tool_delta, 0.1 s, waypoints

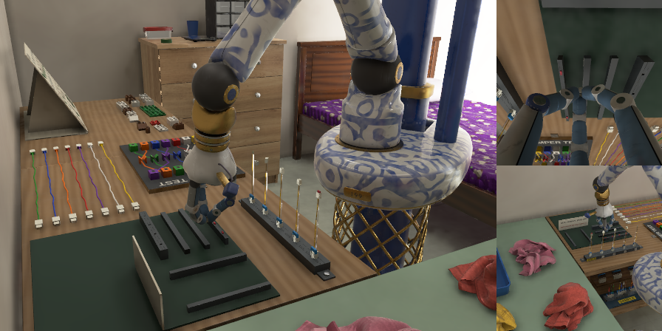R -74 376 734, -10 98 19, -99 -11 6, 1, tips 0 -8 147, 9 6 147, -5 3 146. Camera 430, 0 36 93, 100 -1 0

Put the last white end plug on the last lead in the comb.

R442487467499499500499t500505497i495494497m502499499
